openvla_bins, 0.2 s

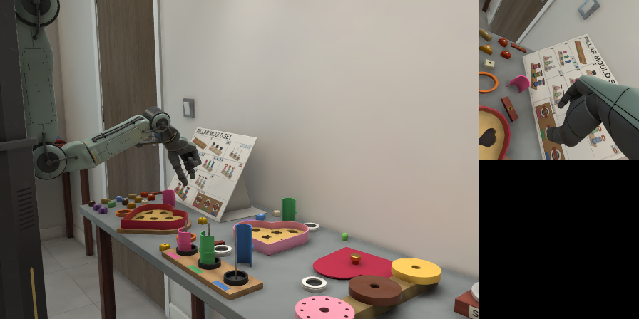R -179 63 1546, 29 94 18, 26 -26 93, 30, tips 19 22 148, 20 90 150, 8 52 90, -13 49 80. Base. Camera 1262, -1 -98 -17

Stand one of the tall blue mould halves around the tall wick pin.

128 128 128 128 128 128 67 128 128 128 128 128 128 128 128 128 128 128 128 141 128 127
